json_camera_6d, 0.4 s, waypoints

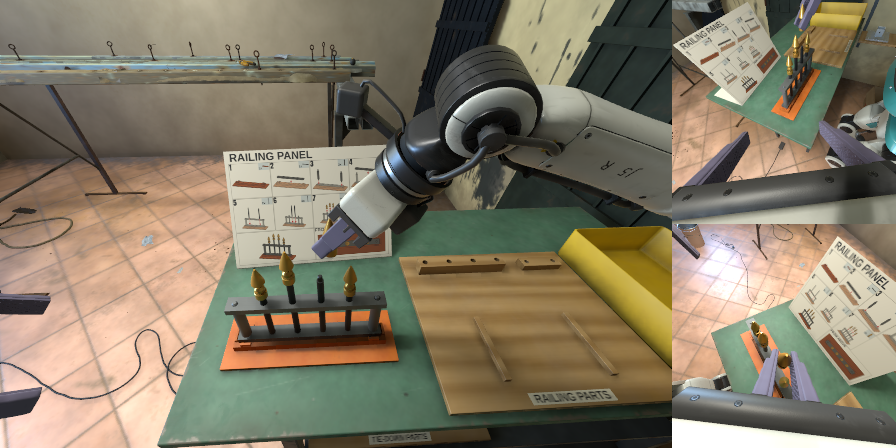R -12 28 389, -46 45 76, 56 -52 65, 21. L -353 141 297, 56 29 78, 61 49 -62, 128. Base. Camera 526, 0 -78 -63
{"right": {"position": [-0.012, 0.028, 0.389], "rotation": [-0.686, -0.727, 0.010, 0.560, -0.519, 0.646], "gripper": 0.021}, "left": {"position": [-0.353, 0.141, 0.297], "rotation": [0.562, -0.821, -0.099, 0.612, 0.494, -0.617], "gripper": 0.128}, "base": [0.000, 0.000, 0.000]}

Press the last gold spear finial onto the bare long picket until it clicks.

{"right": {"position": [-0.029, 0.058, 0.400], "rotation": [-0.706, -0.708, -0.020, 0.518, -0.535, 0.668], "gripper": 0.000}, "left": {"position": [-0.353, 0.140, 0.297], "rotation": [0.562, -0.821, -0.099, 0.612, 0.494, -0.618], "gripper": 0.128}, "base": [0.000, 0.000, 0.000]}
